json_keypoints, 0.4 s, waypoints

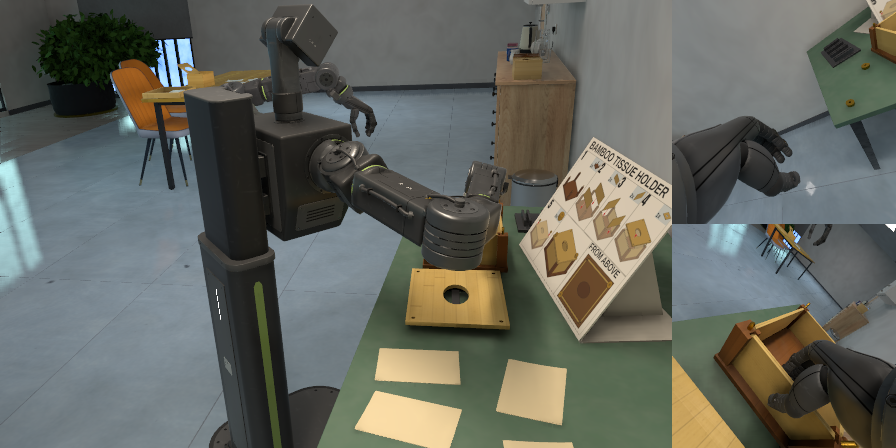R 334 -254 64, -1 1 -100, 50 87 0, 16, tips 13 24 105, 18 54 105, 3 53 105, -11 53 102, -23 54 92. L 448 308 205, 0 -1 -100, -92 39 0, 20, tips 12 -23 104, 18 -55 106, 3 -56 106, -11 -56 102, -23 -58 92. Base. Camera -497 -1117 592, 47 80 -37, 85 -52 -6
{"right": {"points": [334.7, -254.9, 184.4, 324.9, -270.0, 64.4, 343.1, -238.5, 64.5], "thumb": [13.0, 24.3, 104.8], "index": [17.8, 53.8, 105.4], "middle": [3.5, 52.9, 105.1], "ring": [-11.0, 53.3, 102.3], "little": [-22.7, 54.5, 92.0]}, "left": {"points": [448.3, 309.4, 325.4, 429.7, 316.2, 205.4, 466.7, 300.7, 205.4], "thumb": [12.2, -22.8, 104.3], "index": [17.8, -55.4, 105.6], "middle": [3.1, -55.6, 105.6], "ring": [-10.7, -55.9, 101.9], "little": [-23.3, -57.8, 92.1]}, "base": [0.0, 0.0, 0.000]}

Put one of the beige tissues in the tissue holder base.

{"right": {"points": [334.3, -255.5, 208.0, 321.0, -276.7, 87.9, 346.3, -233.0, 88.0], "thumb": [13.0, 15.4, 104.8], "index": [17.5, 63.4, 105.6], "middle": [3.5, 63.0, 105.2], "ring": [-10.0, 63.9, 102.3], "little": [-22.7, 64.1, 92.0]}, "left": {"points": [448.2, 309.5, 325.4, 429.6, 316.3, 205.4, 466.6, 300.7, 205.5], "thumb": [12.4, -23.2, 105.1], "index": [17.8, -55.2, 105.5], "middle": [3.1, -55.6, 105.9], "little": [-23.2, -58.0, 92.1]}, "base": [0.1, -0.2, 0.000]}
